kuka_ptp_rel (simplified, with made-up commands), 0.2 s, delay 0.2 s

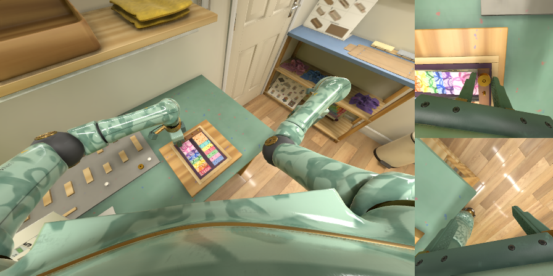R joints 44 -5 53 86 94 135 75, 438 -457 117, 0 0 -100, 0 -100 0, 110. L joints 60 23 -82 87 89 -100 -157, 443 93 73, 0 0 -100, 95 32 0, 31. Torso joints 416. Base. Camera 109 -7 637, 51 -6 -86, -11 -99 0

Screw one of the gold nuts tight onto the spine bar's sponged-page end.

L: PTP_REL {A1 0.04, A2 0.00, A3 0.02, A4 -0.01, A5 0.12, A6 -0.06, A7 0.95}
L: GRIP(38.6)
